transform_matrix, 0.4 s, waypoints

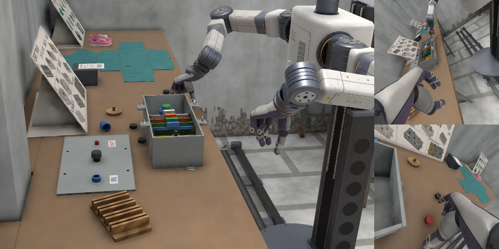R 467 -284 45, 1 -1 -100, 69 -72 1, 72, tips 15 -12 123, 16 106 123, 6 45 77, -10 40 66, -22 39 59. L 380 481 219, 1 0 -100, -26 96 0, 35, tips 15 -22 125, 24 -71 125, 6 -72 126, -10 -40 66, -21 -39 59. Base. Camera 792 1525 752, -17 -90 -40, -98 18 3
right matrix: 0.719 0.695 0.007 0.467 0.695 -0.719 -0.009 -0.284 -0.001 0.012 -1.000 0.045; gripper: 0.072; thumb: 0.015 -0.012 0.123; index: 0.016 0.106 0.123; middle: 0.006 0.045 0.077; ring: -0.010 0.040 0.066; little: -0.022 0.039 0.059
left matrix: -0.964 -0.264 0.007 0.380 -0.264 0.964 0.000 0.481 -0.007 -0.002 -1.000 0.219; gripper: 0.035; thumb: 0.015 -0.022 0.125; index: 0.024 -0.071 0.125; middle: 0.006 -0.072 0.126; ring: -0.010 -0.040 0.066; little: -0.021 -0.039 0.059
base: 0.000 0.000 0.000

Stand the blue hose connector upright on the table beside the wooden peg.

right matrix: 0.716 0.698 0.011 0.468 0.698 -0.716 -0.007 -0.283 0.003 0.012 -1.000 0.050; gripper: 0.068; thumb: 0.015 -0.006 0.124; index: 0.015 0.098 0.124; middle: 0.007 0.043 0.074; little: -0.021 0.039 0.059
left thumb: 0.015 -0.021 0.125; index: 0.024 -0.072 0.126
